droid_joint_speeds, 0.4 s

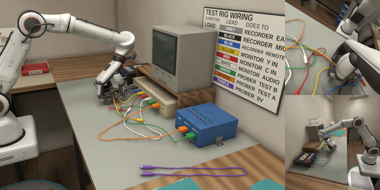R joints 0 27 84 -48 121 143, 557 -56 12, 15 -14 -98, -99 1 -15, 2, tips 24 49 155, 26 84 157, 9 61 106, -14 57 94, -31 55 84. Torso joints 355. Base. Camera 223 -1093 519, 39 83 -40, 90 -43 0

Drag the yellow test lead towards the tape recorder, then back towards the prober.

[0.00, 0.00, 0.00, 0.00, 0.00, 0.00, 1.00, 0.000, 0.014, 0.001, 0.000, -0.013, 0.001, 0.000, 0.000, 0.000, 0.000, 0.000, 0.000, 0.000, 0.000, 0.000, 0.000, 0.000, 0.000, 0.000]
